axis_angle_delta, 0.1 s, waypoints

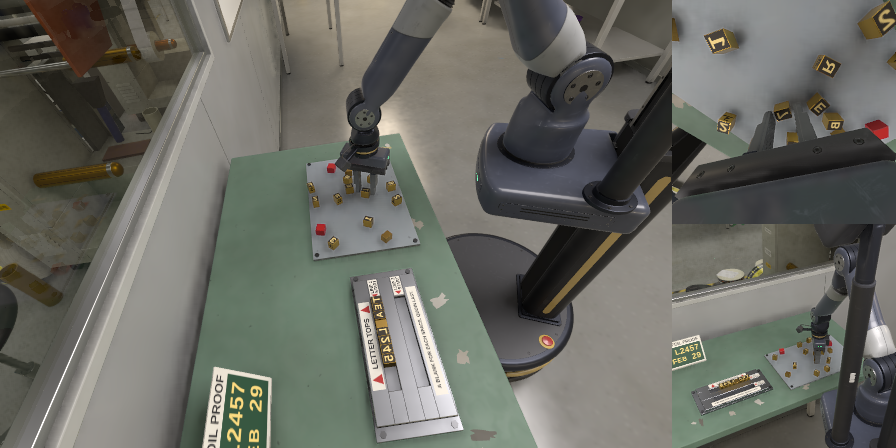R 442 139 25, 0 0 -100, 100 -6 0, 29. Base. Camera 280 733 594, 27 -60 -75, -95 -30 -10

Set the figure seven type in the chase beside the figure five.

position: 0.0 0.0 0.1; gripper: 0.0
base: 0.0 0.0 0.0
